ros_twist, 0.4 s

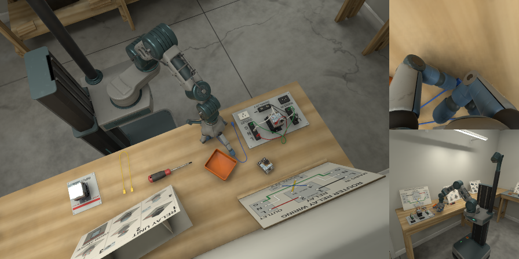R 372 -344 853, 4 -11 -99, 95 30 1, 2, tips 0 -8 132, -23 0 98, 0 13 131, -126 0 136. Base. Camera 201 -740 1996, 8 38 -92, 92 -38 -7

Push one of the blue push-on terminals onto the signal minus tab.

twist: {linear: {x: 0.000, y: 0.000, z: 0.010}, angular: {x: 0.00, y: 0.00, z: 0.00}}
gripper: {position: 0.000}
thumb: {thumb_x: 0.000, thumb_y: 0.003, thumb_z: 0.003}
index: {index_x: 0.000, index_y: 0.000, index_z: 0.000}
middle: {middle_x: 0.000, middle_y: 0.000, middle_z: 0.000}
ring: {ring_x: 0.000, ring_y: 0.000, ring_z: 0.000}
cmd_vel: {linear: {x: 0.000, y: 0.000}, angular: {z: 0.000}}
